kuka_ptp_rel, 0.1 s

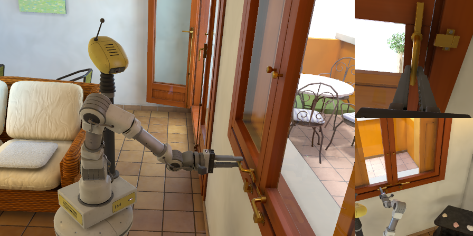R joints -143 -27 -107 130 -18 -43 -103, 489 330 1118, 66 75 0, 0 -1 -100, 14. Torso joints 194. Camera 1052 -615 1719, -64 67 -38, 71 70 5

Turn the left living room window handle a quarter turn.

PTP_REL {A1 0.08, A2 0.21, A3 0.03, A4 0.08, A5 0.00, A6 -0.03, A7 -0.07}
GRIP(43.8)
